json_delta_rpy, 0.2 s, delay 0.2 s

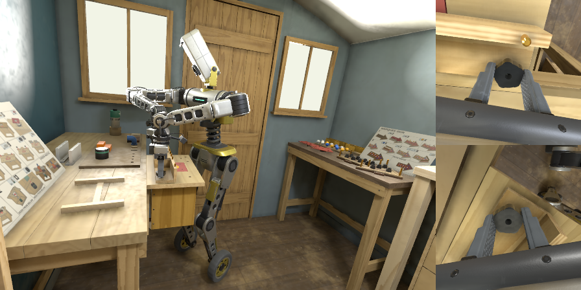R 344 -48 916, 0 -1 -100, -96 -27 0, 36. L 487 205 916, 0 0 -100, 58 82 0, 36. Base. Camera 940 885 1251, -73 -63 -25, -67 74 10

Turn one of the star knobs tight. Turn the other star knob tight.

{"right": {"rotation": {"roll": 0.0, "pitch": 0.0, "yaw": 0.2}, "grip": 0.43}, "left": {"grip": 0.47}}
